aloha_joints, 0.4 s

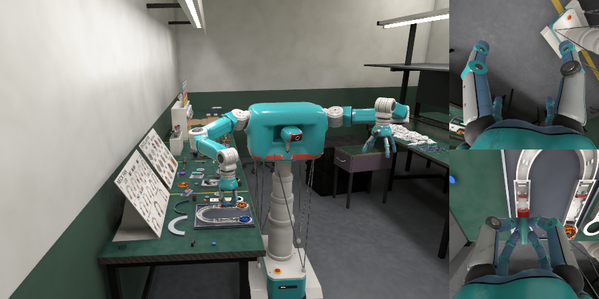R joints 64 59 -59 80 -98 88 77, 535 -358 901, 0 0 -100, -71 70 0, 23, tips 0 -18 122, 17 0 123, 0 18 123, -18 0 123. L joints 64 81 -39 114 -78 106 -40, 394 359 1071, 0 0 -100, 0 -100 0, 126, tips 0 73 123, 73 0 123, 0 -73 123, -73 0 123. Torso joints 440. Base. Camera 1729 -403 1516, -95 3 -30, 4 100 -2
[1.125, 1.408, -0.680, 1.984, -1.361, 1.854, -0.696, 1.00, 0.000, 0.073, 0.123, 0.073, 0.000, 0.123, 0.000, -0.073, 0.123, -0.073, 0.000, 0.123, 1.122, 1.024, -1.034, 1.388, -1.703, 1.541, 1.342, 0.18, 0.000, -0.018, 0.122, 0.017, 0.000, 0.123, 0.000, 0.018, 0.123, -0.018, 0.000, 0.123, 0.440, 0.000, 0.000, 0.000]

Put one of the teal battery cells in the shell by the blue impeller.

[1.125, 1.408, -0.679, 1.985, -1.361, 1.853, -0.696, 1.00, 0.000, 0.073, 0.123, 0.073, 0.000, 0.123, 0.000, -0.073, 0.123, -0.073, 0.000, 0.123, 1.091, 0.979, -1.058, 1.340, -1.742, 1.491, 1.354, 0.07, 0.000, -0.012, 0.119, 0.005, 0.001, 0.117, -0.001, 0.006, 0.117, -0.004, 0.001, 0.116, 0.440, 0.000, 0.000, 0.000]
